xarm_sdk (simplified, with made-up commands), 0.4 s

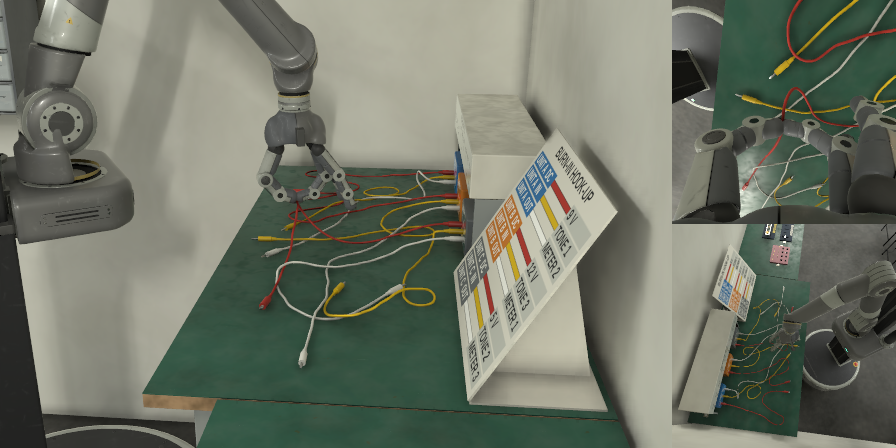R 463 -103 82, 2 -1 -100, 97 -26 2, 0, tips 0 -12 159, 30 95 176, 0 6 161, -30 96 176. Base. Camera -120 -1391 560, 43 83 -35, 89 -46 0
arm.set_servo_cartesian([462.7, -103.2, 81.9, 179.0, 0.1, 75.0])
arm.set_gripper_position(0)
arm.move_thumb(0.0, -11.7, 158.9)
arm.move_index(30.3, 94.7, 176.2)
arm.move_middle(0.0, 6.2, 161.1)
arm.move_ring(-30.3, 96.1, 175.8)
base.move(0.0, 0.0, 0.0)

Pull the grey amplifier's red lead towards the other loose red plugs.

arm.set_servo_cartesian([493.9, -63.0, 90.1, 178.9, 0.0, 75.2])
arm.move_thumb(0.0, 5.8, 146.6)
arm.move_index(30.3, 94.7, 175.9)
arm.move_middle(0.0, -21.5, 140.0)
arm.move_ring(-30.3, 94.4, 176.1)
base.move(0.2, 0.0, 0.0)
